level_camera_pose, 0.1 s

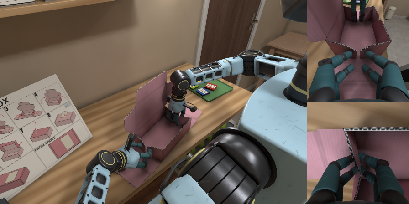R 107 639 684, -2 100 1, -59 0 -81, 0, tips 17 -6 130, 19 8 131, -19 8 130, -19 -5 129. L -37 624 488, 49 57 66, 80 0 -60, 28, tips 19 24 130, 19 -20 130, -19 -17 129, -19 17 129. Base. Camera 659, 0 61 79, 100 -1 0
R527660421498600501441500419000t500500500i500500500m500500500r500500500 L491656372549557566580500440028t500500500i500500500m500500500r500500500 B500500500

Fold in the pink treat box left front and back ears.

R527663421500600500441500419000t501513494i500479488m500479489r500521489 L494656376549557566580500440025t500499500i500500501m500498500r500502500
